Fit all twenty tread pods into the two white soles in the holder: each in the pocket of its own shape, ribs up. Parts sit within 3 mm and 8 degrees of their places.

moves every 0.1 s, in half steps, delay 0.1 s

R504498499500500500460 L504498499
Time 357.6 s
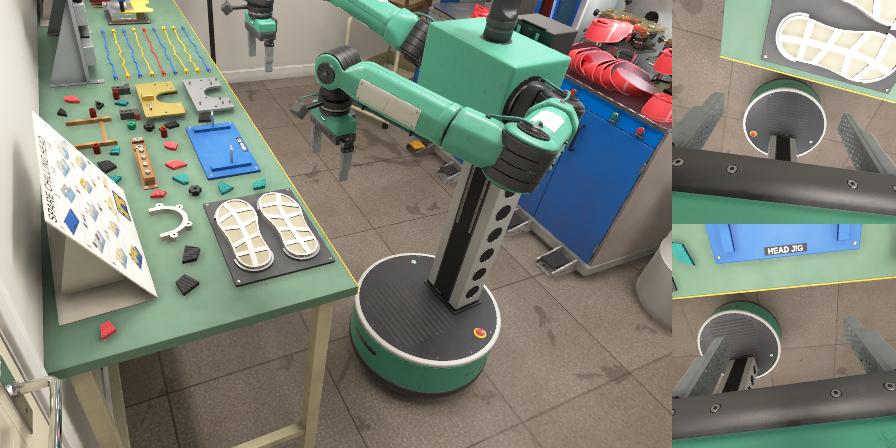C539 R457644599500600501451499587110e500603681 L508648477500600500450500587110e586605428

R503498495500498500460 L507498497
R504496489500494500460 L514498493
R505496466500482500475 L535498480500498500500
R507498436500466502500 L564498466500494500500
R511508406500450502500 L589500451500492500500
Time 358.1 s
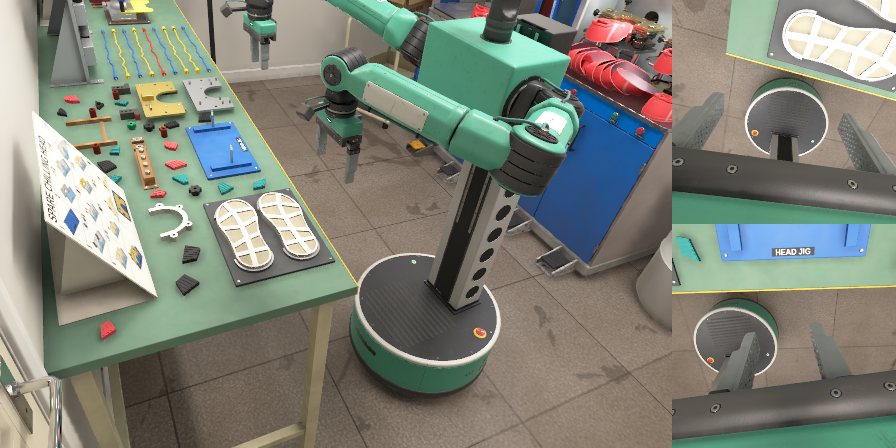C539 R457644595500600501443500582049e499602678 L513648474500600500449500586110e589605427

R515522387500438500500e455480411 L606500440500492500500
R512546378500434500500e453488401 L613498437502492500500
R510572378500432500500e452508394 L615498437502490500500
R510592380498432500500e455522391 L615498437500490500500
R509600382498434502500 L615498437498490498500
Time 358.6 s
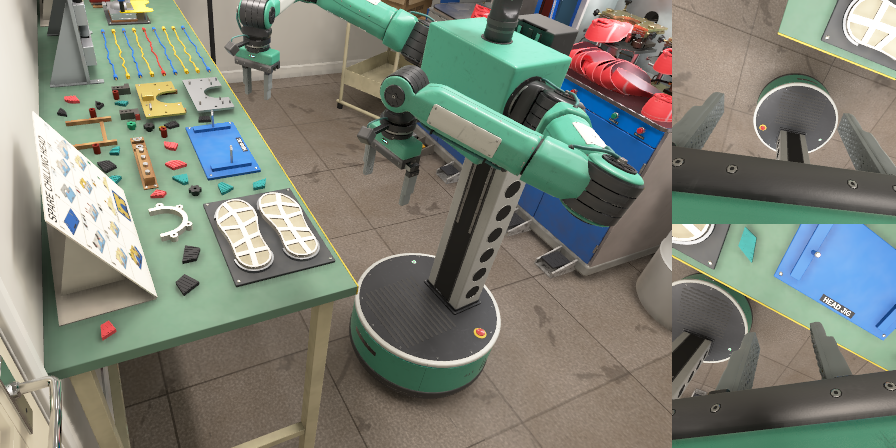C539 R460657564501600501407500537049e487599656 L541648458499600501442499582110e618609415

R508600398498442502500 L614498439500490498500
R508600420498454502500 L615498437500492498500e629524499
R506600450498472502500 L615506437500492498500e629526509
R502600480498486502500e489544465 L614514439500490500500e629532520
R498596498e492540478 L614528441500490500500
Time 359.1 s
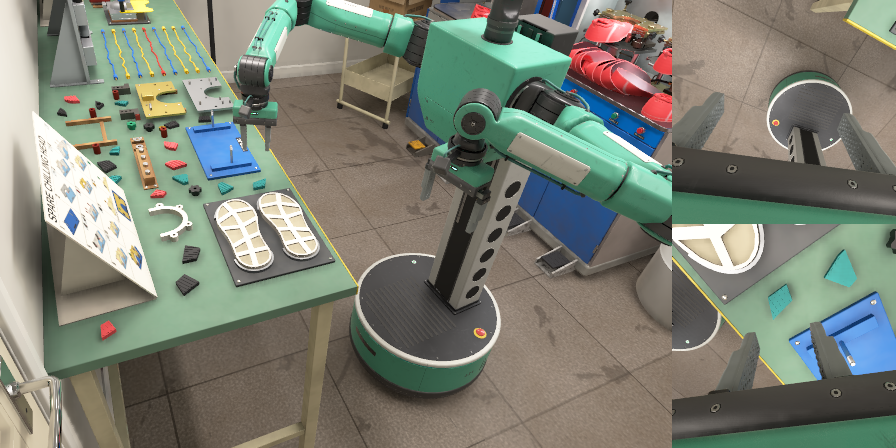C539 R461684542500600501400500496049e479610632 L571650441499600501436499577110e653615413

R498586502e493542482 L614538441498490498500
R500564502 L612546439498490498500
R499536504 L610548438500492500500
R501514504 L605546444500492500500
L593542451498492498500
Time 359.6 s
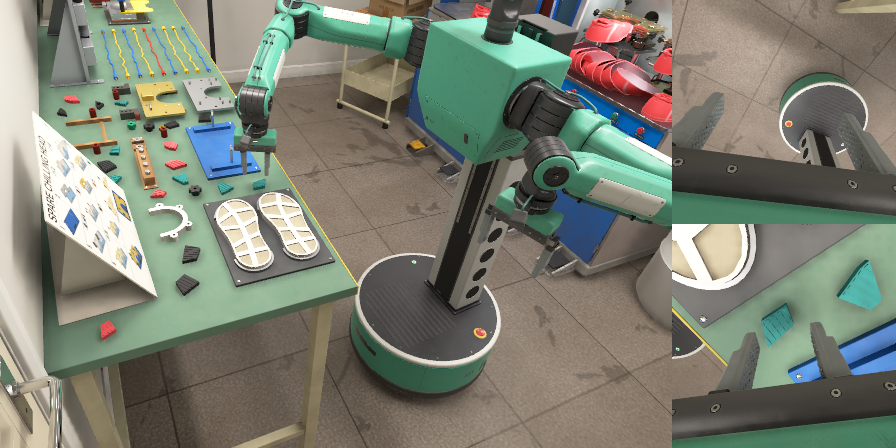C539 R461701541500600500400500495049e478619629 L601661424499600501429499571110e689626425

L566532466498494498500e549516538
L536518483e528514522
L514506493
R500500502
hold
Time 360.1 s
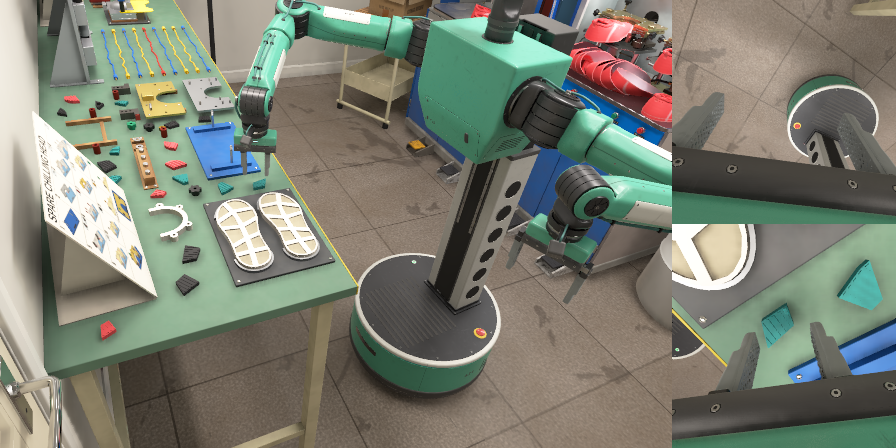C539 R461701542500600500400500495049e477619629 L613668416500600500427500568110e702630434

L501496504
hold
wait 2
R501496504 L501496506
R501496506
L501496504
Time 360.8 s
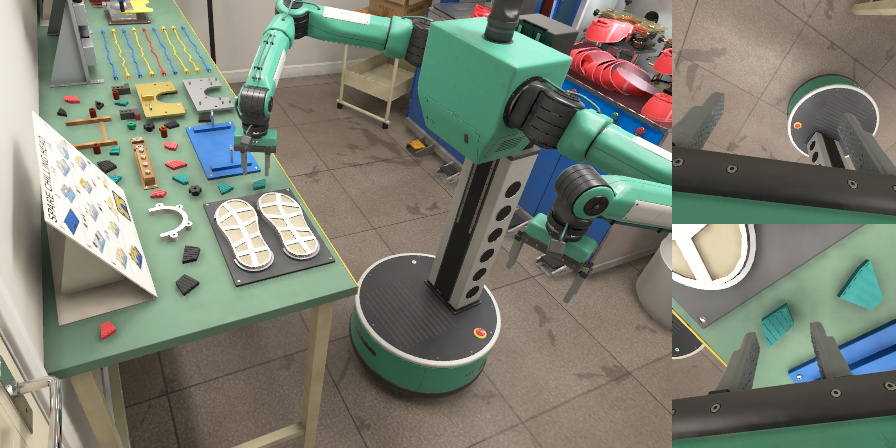C539 R461701542500600500400500495049e477619629 L613667417500600500427500568110e702630434

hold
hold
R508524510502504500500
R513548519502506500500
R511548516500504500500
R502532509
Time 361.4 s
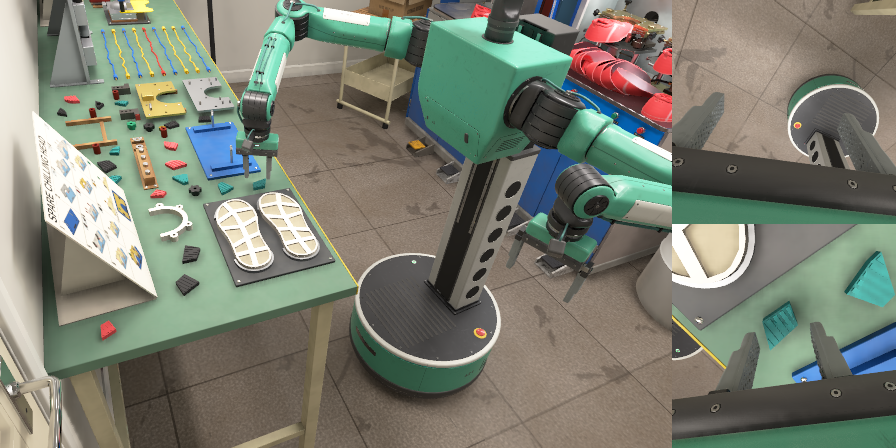C539 R462706543500600501400500497049e477621630 L613667417500600500427500568110e702630434

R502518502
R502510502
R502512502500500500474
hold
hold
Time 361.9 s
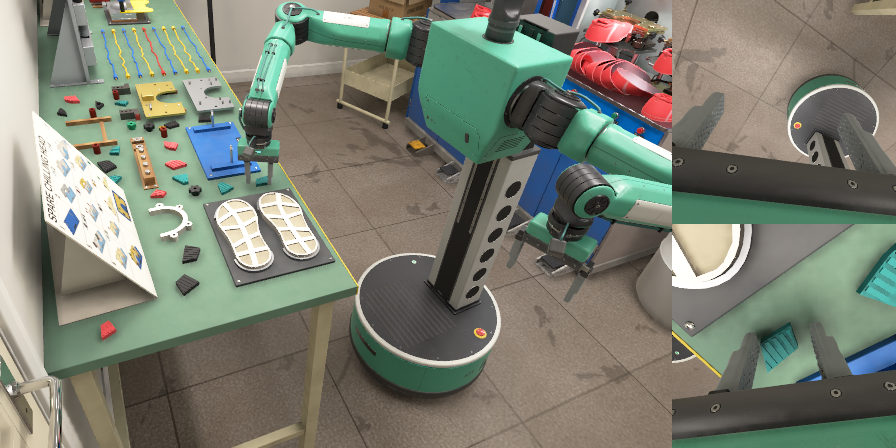C539 R463711544500600501400500498049e477624630 L613667417500600500427500568110e702630434

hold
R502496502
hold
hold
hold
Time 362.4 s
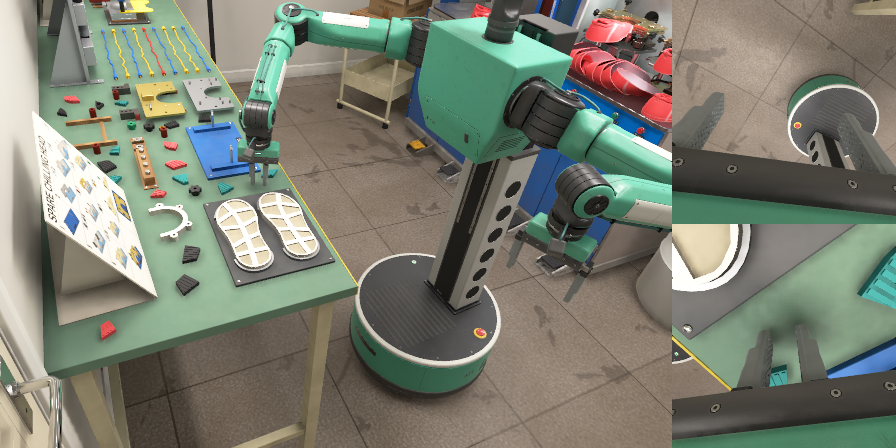C539 R463711544500600500400500498023e477624630 L613667417500600500427500568110e702630435

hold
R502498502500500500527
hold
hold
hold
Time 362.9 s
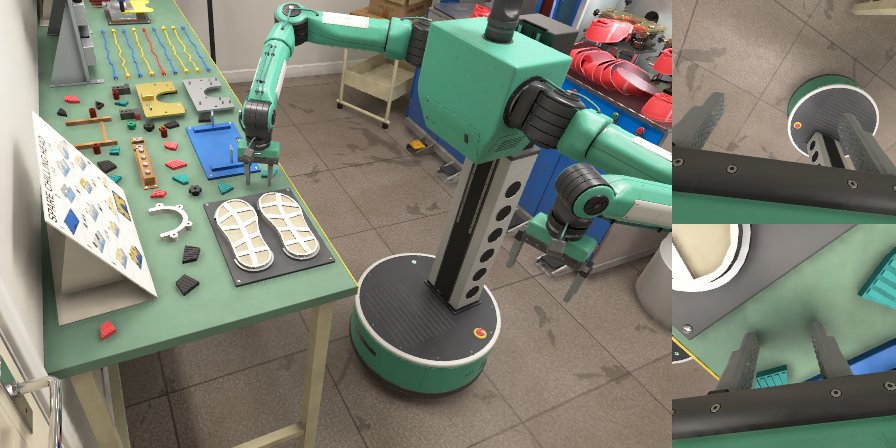C539 R463711544500600501400500498050e477624630 L613667417500600500427500568110e702630434

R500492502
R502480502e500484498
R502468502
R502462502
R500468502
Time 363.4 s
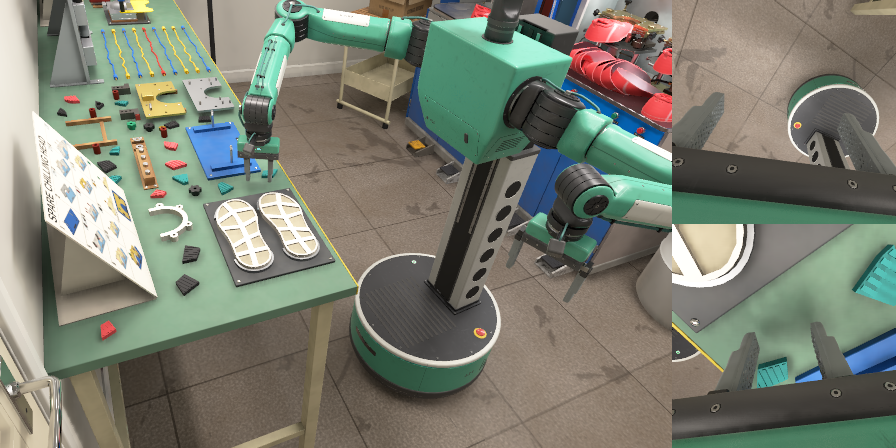C539 R463707544500600501400500498050e477621630 L613667417500600500427500568110e702630434

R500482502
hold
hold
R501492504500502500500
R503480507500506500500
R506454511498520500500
